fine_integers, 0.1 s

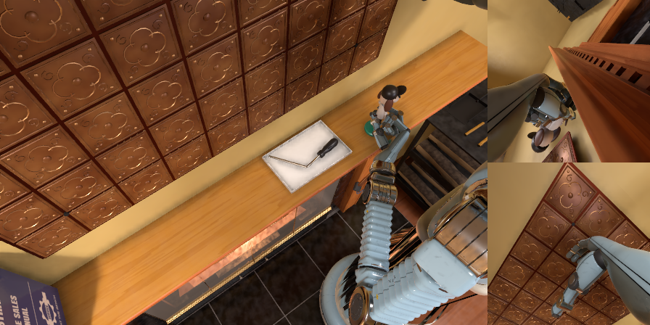R 379 70 553, 21 98 1, 98 -21 -4, 108, tips 16 23 126, 25 155 127, 7 155 127, -11 156 122, -28 156 103. L 392 -60 64, 97 -1 26, -1 100 7, 3, tips 17 -82 125, 25 -98 126, 7 -105 127, -10 -65 57, -22 -62 51. Camera 59 550 902, 44 -22 -87, -56 -83 -7
37869,6963,55326,-13671,-10636,-13429,10800,1609,2282,12634,2492,15526,12730,654,15508,12731,-1139,15581,12247,-2803,15589,10297,39173,-6023,6399,514,13062,524,346,1738,-8152,12488,2470,-9806,12609,721,-10490,12690,-1007,-6467,5708,-2201,-6229,5075

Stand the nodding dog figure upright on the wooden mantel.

37864,6958,55332,-13669,-10637,-13431,10800,1608,2282,12634,2493,15526,12730,655,15507,12731,-1141,15580,12247,-2804,15589,10297,39179,-6029,6436,511,13060,521,5683,1738,-4752,12688,2470,-12806,12809,721,-13090,12690,-1007,-6267,6708,-2101,-6029,5775
